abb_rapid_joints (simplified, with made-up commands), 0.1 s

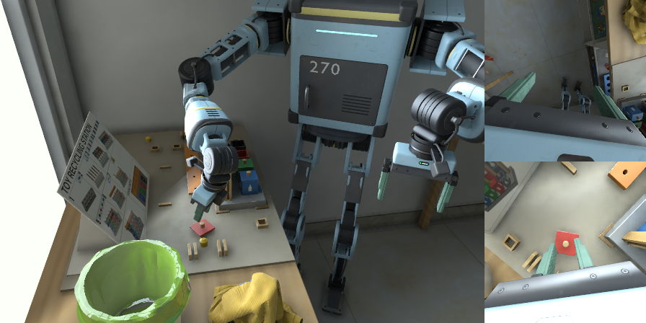R joints 84 30 -95 70 -114 85 -38, 532 -285 74, -4 -33 -94, -99 11 0, 34. L joints 92 37 -74 87 80 -98 47, 535 227 269, 0 0 -100, 0 -100 0, 110. Torso joints 489. Base. Camera 1264 110 771, -79 -30 -54, -35 94 1
T_ROB_R: MoveAbsJ [84.0,29.8,-95.1,70.0,-114.3,85.0,-38.0], v10, fine, tool0;
T_ROB_R: g_MoveTo 34.4;
T_ROB_L: MoveAbsJ [92.3,37.3,-74.0,86.5,79.8,-97.9,47.3], v10, fine, tool0;
T_ROB_L: g_MoveTo 110.0;
Set_torso [488.8];
Set_base [0.0,0.0,0.0];

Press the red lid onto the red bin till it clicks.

T_ROB_R: MoveAbsJ [83.9,29.9,-95.1,70.1,-114.5,84.8,-37.9], v10, fine, tool0;
Set_base [0.1,0.1,0.0];
